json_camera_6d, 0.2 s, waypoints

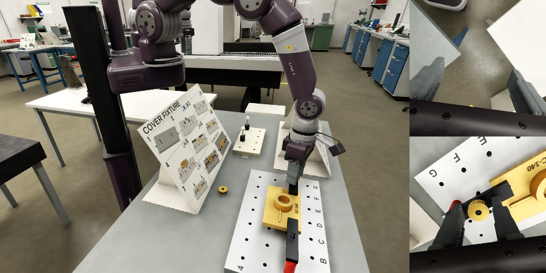R 265 114 649, 3 87 50, -64 40 -66, 42. L -100 -461 1198, 3 87 49, -35 -45 82, 94. Base. Camera 521, -4 -87 -49
{"right": {"position": [0.265, 0.114, 0.649], "rotation": [0.770, 0.293, -0.567, -0.637, 0.401, -0.659], "gripper": 0.042}, "left": {"position": [-0.100, -0.461, 1.198], "rotation": [-0.936, 0.195, -0.292, -0.350, -0.451, 0.821], "gripper": 0.094}, "base": [0.000, 0.000, 0.000]}

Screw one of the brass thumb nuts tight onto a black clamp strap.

{"right": {"position": [0.265, 0.114, 0.649], "rotation": [0.766, 0.296, -0.571, -0.642, 0.398, -0.655], "gripper": 0.002}, "left": {"position": [-0.100, -0.461, 1.198], "rotation": [-0.936, 0.195, -0.292, -0.350, -0.449, 0.822], "gripper": 0.094}, "base": [0.000, 0.000, 0.000]}
